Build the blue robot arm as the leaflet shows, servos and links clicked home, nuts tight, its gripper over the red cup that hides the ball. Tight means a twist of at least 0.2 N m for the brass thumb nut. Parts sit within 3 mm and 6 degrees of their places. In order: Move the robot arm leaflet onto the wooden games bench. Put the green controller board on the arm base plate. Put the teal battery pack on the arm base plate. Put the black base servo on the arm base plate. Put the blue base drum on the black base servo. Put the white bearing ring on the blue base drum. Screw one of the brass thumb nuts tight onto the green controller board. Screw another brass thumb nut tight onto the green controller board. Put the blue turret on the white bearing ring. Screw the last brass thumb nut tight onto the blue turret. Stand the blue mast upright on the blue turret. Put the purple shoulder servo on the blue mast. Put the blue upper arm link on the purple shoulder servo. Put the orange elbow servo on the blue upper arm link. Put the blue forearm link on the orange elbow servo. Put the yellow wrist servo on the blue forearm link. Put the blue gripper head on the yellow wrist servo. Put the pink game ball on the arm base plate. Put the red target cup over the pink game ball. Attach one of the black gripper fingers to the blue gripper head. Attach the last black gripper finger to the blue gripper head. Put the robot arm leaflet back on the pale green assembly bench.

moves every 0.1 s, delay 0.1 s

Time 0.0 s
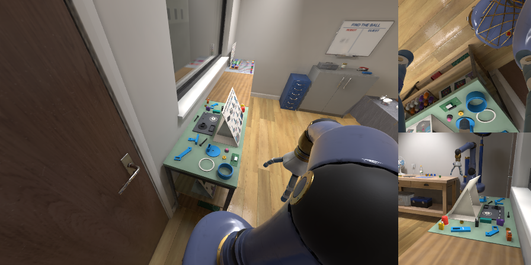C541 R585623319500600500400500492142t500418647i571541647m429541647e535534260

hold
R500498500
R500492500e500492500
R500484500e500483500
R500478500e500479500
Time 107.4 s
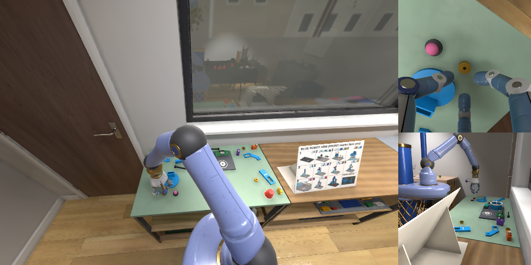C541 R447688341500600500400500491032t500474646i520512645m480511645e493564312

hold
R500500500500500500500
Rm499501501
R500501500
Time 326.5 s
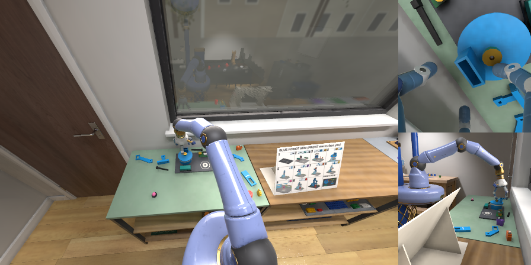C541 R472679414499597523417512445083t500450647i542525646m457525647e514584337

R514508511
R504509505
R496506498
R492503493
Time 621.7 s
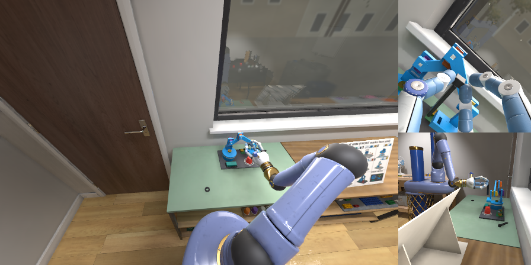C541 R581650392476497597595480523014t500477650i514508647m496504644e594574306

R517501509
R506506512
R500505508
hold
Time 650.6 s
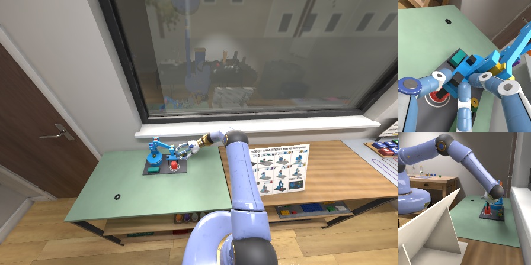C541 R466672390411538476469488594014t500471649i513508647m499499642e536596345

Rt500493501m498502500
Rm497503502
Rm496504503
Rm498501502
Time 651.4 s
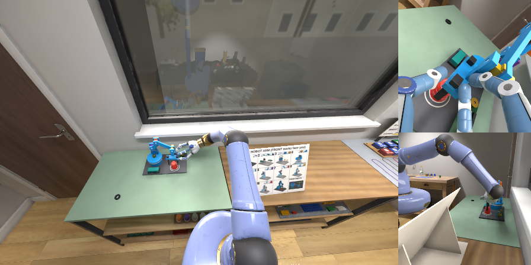C541 R466672390411538476469488594020t500466648i513508647m496502643e536596345

R500499502t500501500
R501499503t500501500
R503498503
R507495503t500501499
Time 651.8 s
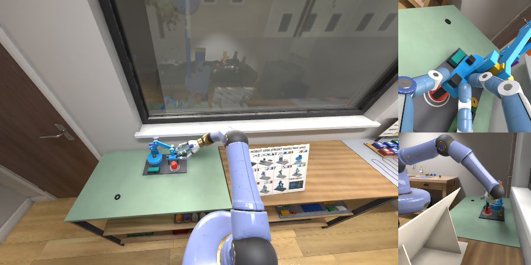C541 R466672391411538476469488594017t500468648i513508647m498501643e536596345

R510493503t500501499
R513492503
R513492503t500501500
R508495502
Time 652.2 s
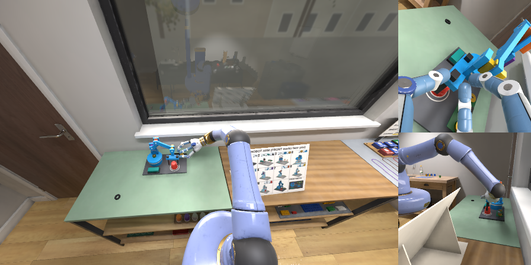C541 R471669393411538476469488594016t500469647i513508647m498501643e539595344

hold
R500500500
hold
R504498500t500505500i509505500m480511504
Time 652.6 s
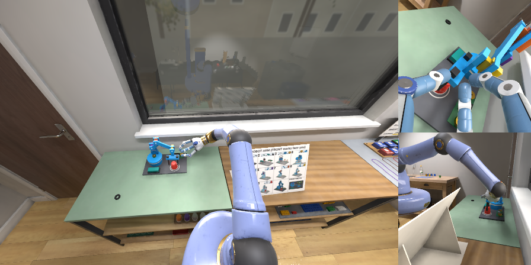C541 R472668393411538476469488594016t500470647i513508647m498501643e539595344

R514493502500500498500t500499500i513508500m476514504
R526486502499500496500t500493500i517510500m474515503
R538479500498499492500t500486500i517510500m480512501
R545475498498498488500t500483500i517509500m482510500
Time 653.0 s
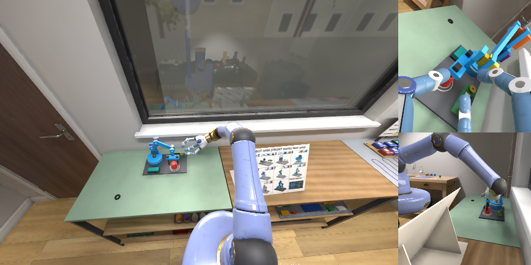C541 R480664394412542476469490595047t500467647i527516647m474515647e542592343

R550471497498498485500t500484500i515509500m484509500
R552469496497499483500
R552469496497499481500
R552469496498499480500
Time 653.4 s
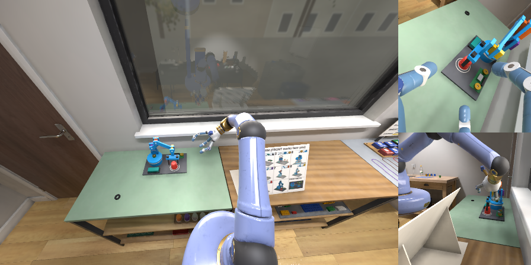C541 R503652392424560473467500594085t500449647i543525647m456525647e545579337

R552469496498499479500
R552470496498500478500i501500500e494484489
R553472496498500477500
R554475495498501478500
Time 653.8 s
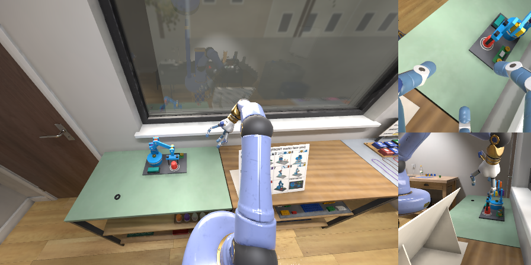C541 R526639391446580472470513595087t500448647i545526647m455526647e545569331

R557481495499501478500
R559486495500501478500
R558491496500501479500
R559496495501501480500
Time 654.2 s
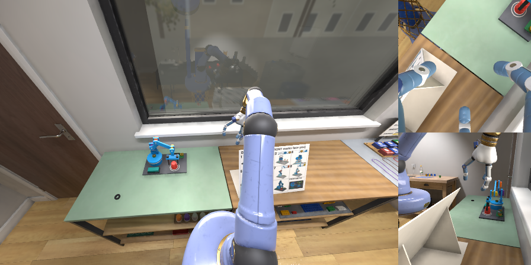C541 R552631389473592473478521595088t500448647i545526647m455526647e545566328

R561500495501502481500
R560502495501502483500
R558504496502501486500
R556504496502500490500
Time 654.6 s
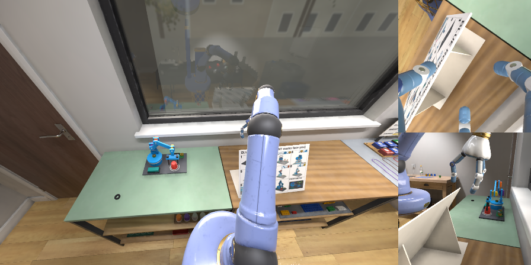C541 R579632386496597475486524596088t500448647i545526647m455526647e549566328

R552503496501500494500
R546503497
R537503498
R530504498
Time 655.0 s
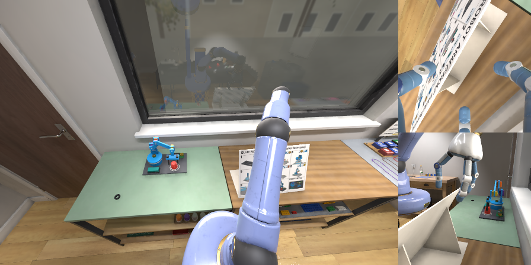C541 R600633385502597476488524596088t500448647i545526647m455526647e557570329

R521506498
R514507499
hold
hold
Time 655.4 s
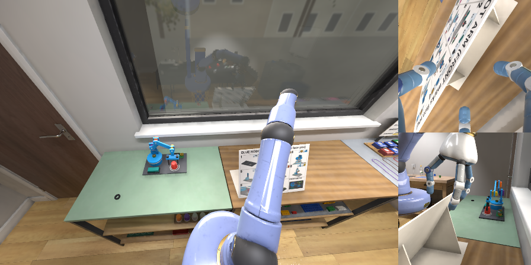C541 R608635384503597476488524596088t500448647i545526647m455526647e564576330

hold
R500500500
hold
R499503493
R497508483
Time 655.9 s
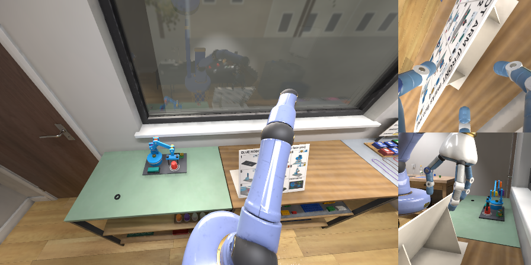C541 R608635384503597476488524596088t500448647i545526647m455526647e564576330

R498513481
R500518485
R501518491
R500514494
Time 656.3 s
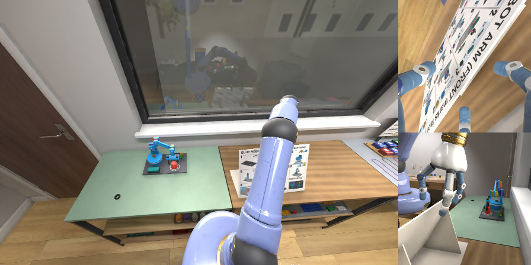C541 R608641378503597476488524596088t500448647i545526647m455526647e560568327

R499508496
hold
hold
hold
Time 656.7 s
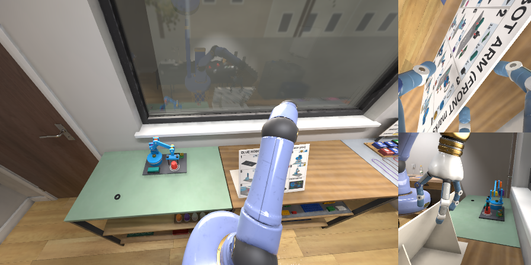C541 R608645376503597476488524596088t500448647i545526647m455526647e560568326

hold
Rt500504500i497498500m503498500
Rt500505500i496498500m504498500
Rt500505500i496498500m504498500
Rt500505500i496498500m504498500
Rt500505500i496497500m504498500
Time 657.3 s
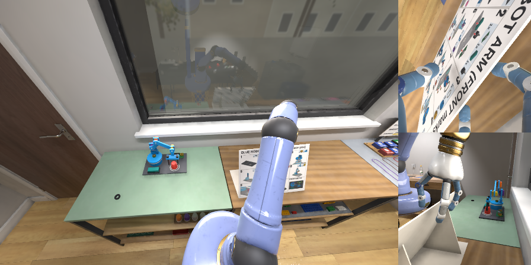C541 R608645376503597476488524596079t500453647i541524647m459524647e560568326

Rt500505500i496497500m504497500
Rt500505500i496497500m504497500
Rt500505500i495498500m505497500
Rt500505500i495498500m505497500
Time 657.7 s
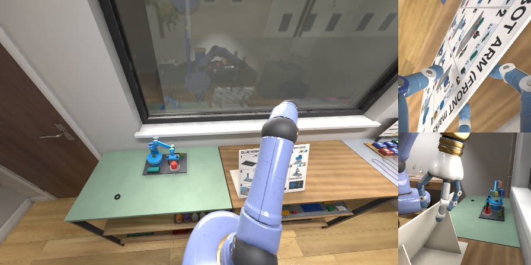C541 R608645376503597476488524596067t500460647i537521647m463521647e560568326

Rt500506500i495498500m505497500
Rt500506500i496497500m505497500
Rt500506500i496497500m505497500
Rt500506500i495497500m505497500
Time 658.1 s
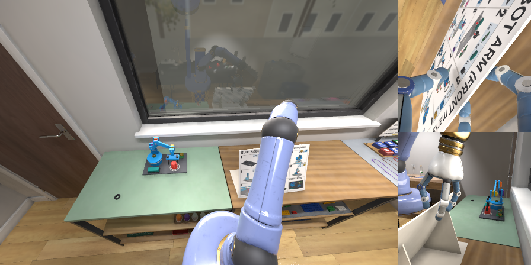C541 R608645376503597476488524596052t500468647i531518647m470517647e560568326

Rt500506500i495497500m505497500
Rt500506500i495497500m505497500
Rt500506500i495497500m505497500
Rt500506500i495497500m505497500
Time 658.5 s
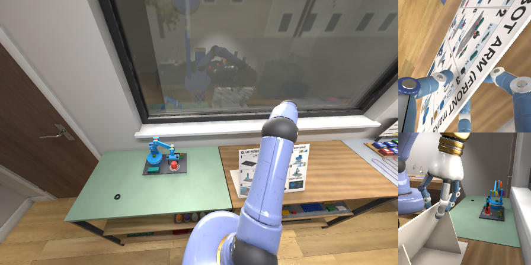C541 R608645376503597476488524596040t500475647i526515647m475514647e560568326

Rt500506500i495497500m505497500
Rt500506500i495497500m505497500
Rt500506500i495497500m506497500
Rt500506500i495497500m506497500
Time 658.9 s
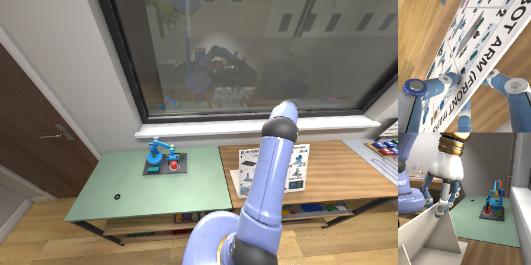C541 R608645376503597476488524596026t500482647i520511647m481511647e560568326

Rt500506500i495497500m506497500
Rt500506500i495497500m506497500
Rt500500499i495497499m506497499
Ri495497500m506497499
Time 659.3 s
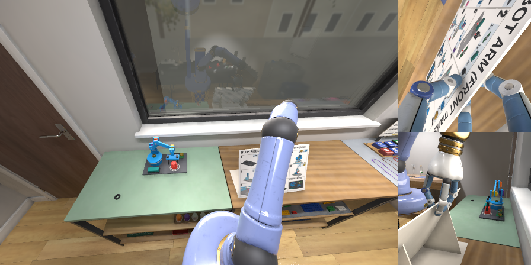C541 R608645376503597476488524596012t500488648i514508647m488507647e560568326

Ri495497500m505497499
R500500500i496498500m504497500
Ri495497500m504497500
Ri495497500m504498500
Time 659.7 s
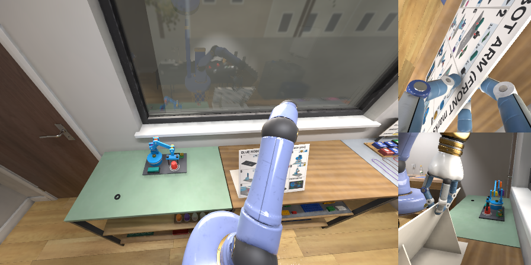C541 R608645376503597476488524596006t500486647i509505647m493504647e560568326

Ri496498499m502499499
Rt500507497i492496494m508495494
Rt500512494i485492489m515491489
Rt500515492i482490486m519489486
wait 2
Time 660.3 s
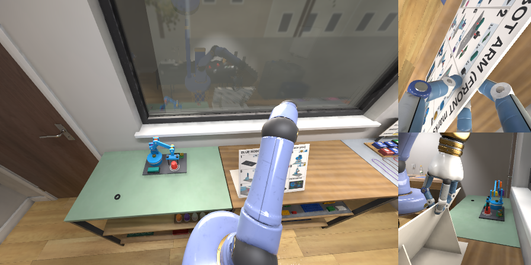C541 R608645376503597476488524596000t500488645i506503646m495502646e560568326

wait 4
R501496496501500500500e496495498
R501493491502500500500
R501491486503500500500
R502489483504500501500
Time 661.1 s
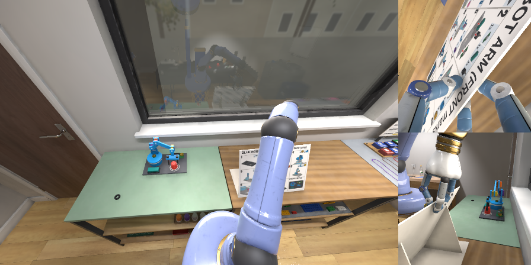C541 R608644374503597477488523597000t500488645i506503646m495502646e559566325

R503488480505500501500
R503487476506500500500
R503487474506500500500
R503488474505500501500
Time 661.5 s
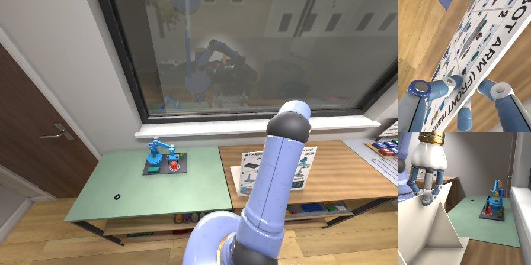C541 R609640365502599485488515598000t500488645i506503646m495502646e557556315

R503490474505500501500
R503490474505500501500
R502487479504500501500
R502483486503500501500
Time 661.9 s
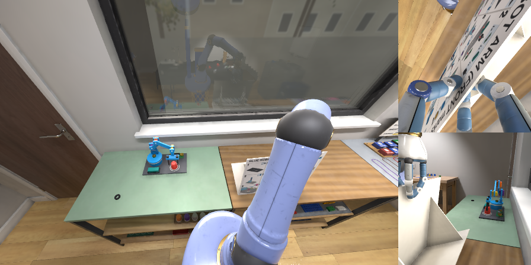C541 R611636354501600494488506599000t500488645i506502645m495502646e555547304

R501482492
R500482497500500500500
R500484500
R500486501
